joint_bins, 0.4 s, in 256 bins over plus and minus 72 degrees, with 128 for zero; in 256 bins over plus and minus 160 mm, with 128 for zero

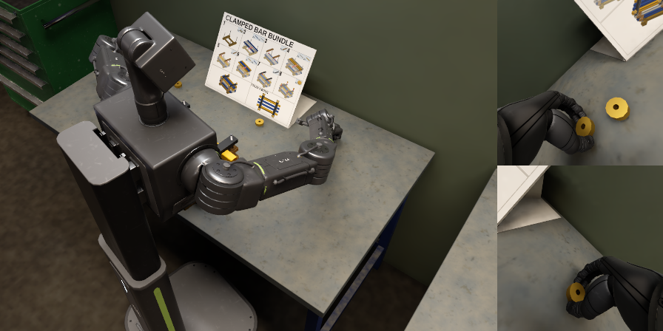R joints 68 8 -96 50 49 -41 50, 662 -23 16, 0 -1 -100, 98 21 0, 28, tips 12 19 105, 20 60 105, 5 60 105, -8 34 55, -18 33 50. L joints 57 74 -99 46 148 -24 -50, 449 669 17, -1 0 -100, -98 -21 0, 28, tips 13 -19 105, 20 -60 106, 5 -60 105, -8 -34 55, -18 -33 50. Torso joints 758. Base. Camera -264 -731 1190, 41 52 -75, 76 -65 -2

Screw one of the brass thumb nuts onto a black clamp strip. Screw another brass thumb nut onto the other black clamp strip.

132 137 125 144 129 126 130 30 129 141 124 127 120 126 128 121 126 128 128 126 128 128 126 140 136 118 145 111 134 146 29 129 117 125 127 135 127 128 134 126 128 128 126 129 128 126 127 128 128 128
